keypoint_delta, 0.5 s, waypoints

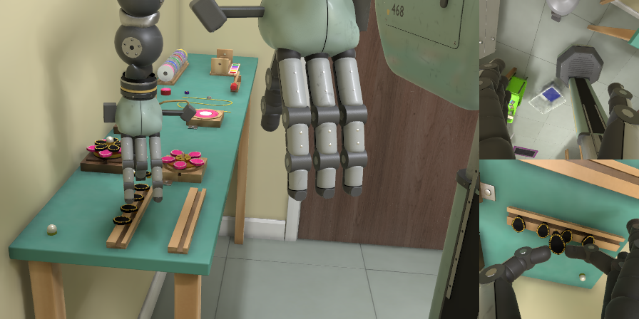R -161 412 890, -4 100 2, 26 3 -97, 16, tips 0 -19 129, 23 87 140, 0 14 130, -23 86 141. L 57 177 462, 0 100 0, -24 0 97, 126, tips 0 76 145, 23 -74 147, 0 -74 147, -23 -74 147. Base. Camera 488, 2 39 92, 100 -4 0

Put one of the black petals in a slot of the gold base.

R536500628494500473502499510t500502499i500500500m500496498r500500500 L500500500500500500500500500 B500500500
